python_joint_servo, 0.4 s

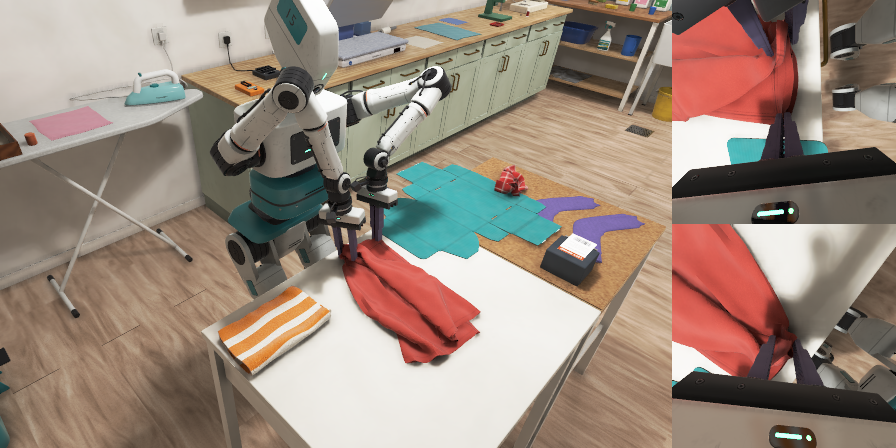R joints 142 -9 -146 127 -66 15 167, 335 -47 175, 14 9 -99, -94 -31 -16, 32. L joints 120 23 -128 132 83 -51 16, 345 82 184, 18 -8 -98, -98 -1 -18, 3. Torso joints 322. Base. Camera 1058 -896 1099, -55 60 -59, 72 69 3
right.servo_j([2.480, -0.159, -2.550, 2.224, -1.154, 0.262, 2.917])
right.gripper.move(0.032)
left.servo_j([2.098, 0.401, -2.230, 2.298, 1.444, -0.899, 0.272])
left.gripper.move(0.003)
torso.move(0.322)
base.move(0.000, 0.000, 0.000)

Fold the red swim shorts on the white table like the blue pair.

right.servo_j([2.452, -0.088, -2.499, 2.266, -1.135, 0.331, 2.815])
left.servo_j([2.098, 0.402, -2.230, 2.297, 1.447, -0.898, 0.269])
left.gripper.move(0.000)
